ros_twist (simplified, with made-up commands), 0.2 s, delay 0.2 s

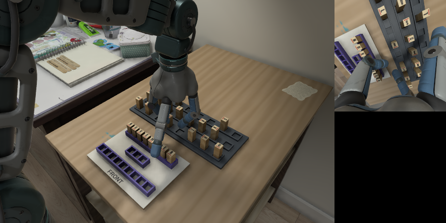R 569 -94 83, -1 0 -100, 40 -92 0, 21, tips 0 -20 157, 124 0 139, 0 20 157, -124 0 138. Base. Camera 236 -398 499, 54 53 -65, 68 -73 -3

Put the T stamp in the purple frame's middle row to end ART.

twist: {linear: {x: 0.030, y: -0.043, z: -0.020}, angular: {x: 0.02, y: 0.03, z: -0.52}}
gripper: {position: 0.021}
thumb: {thumb_x: 0.000, thumb_y: 0.000, thumb_z: 0.000}
index: {index_x: 0.000, index_y: 0.000, index_z: 0.000}
middle: {middle_x: 0.000, middle_y: 0.000, middle_z: 0.000}
ring: {ring_x: 0.000, ring_y: 0.000, ring_z: 0.000}
cmd_vel: {linear: {x: 0.000, y: 0.000}, angular: {z: 0.00}}
